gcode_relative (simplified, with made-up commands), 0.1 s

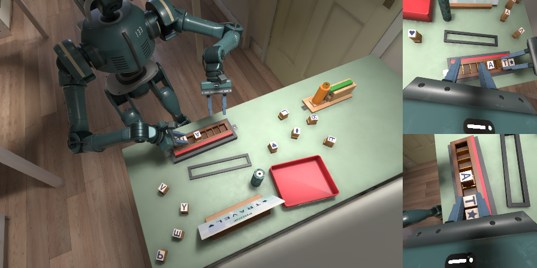R 512 -37 71, 19 64 -74, 96 -28 1, 28. L 548 115 163, 53 -37 -76, -57 -82 0, 41. Base. Camera 938 -208 884, -42 26 -87, 61 79 -7

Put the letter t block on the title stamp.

T1 G91 G1 X0.0 Y0.0 Z2.5 A0.0 B0.0 C0.0 S45.4
